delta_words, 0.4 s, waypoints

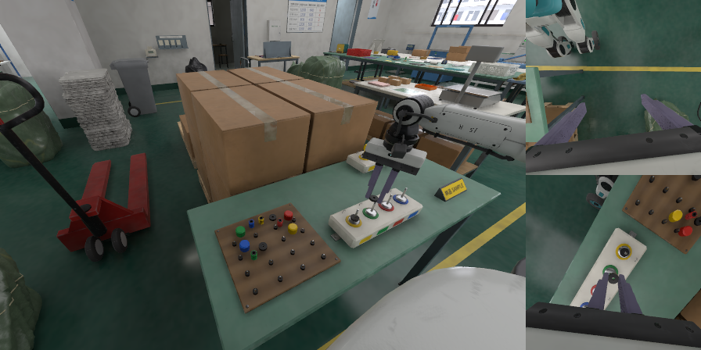R 336 412 457, -1 100 0, -76 0 65, 23. L -479 247 0, 0 100 0, -82 0 -58, 128. Base. Camera 527, 0 59 81, 100 0 0

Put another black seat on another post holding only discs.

R right 12 down 8 away 2 tipaway 0 close 5 L right 0 B500500500
